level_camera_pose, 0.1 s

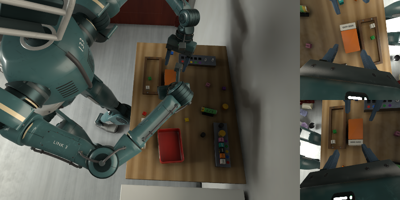R 89 757 419, -7 84 54, 99 -1 16, 70. L 123 764 541, -15 91 -38, -90 3 44, 70. Base. Camera 841, 1 90 44, 100 -2 0
R522689355493584554599499516070 L531691385485591462410503544070 B500500500

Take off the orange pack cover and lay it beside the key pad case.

R528692357499579562600500502070 L528692380493588453401501516070
